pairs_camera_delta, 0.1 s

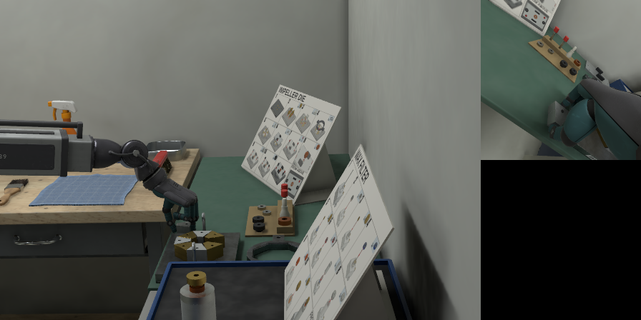R -142 170 1761, 5 96 28, 100 -3 -7, 16, tips 15 22 122, 15 69 123, 6 36 86, -9 31 78, -18 33 70. Base. Camera 1573, -4 -96 -28

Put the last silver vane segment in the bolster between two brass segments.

position x=+0 y=-5 z=-3 grip=-16 thumb thumb_x=+2 thumb_y=+21 thumb_z=-6 index index_x=+3 index_y=-21 index_z=-5 middle middle_x=+0 middle_y=-1 middle_z=-3 ring ring_x=+0 ring_y=-1 ring_z=-4 little little_x=+1 little_y=-1 little_z=-3 | base forward=+0 left=+0 turn_left=+0.0
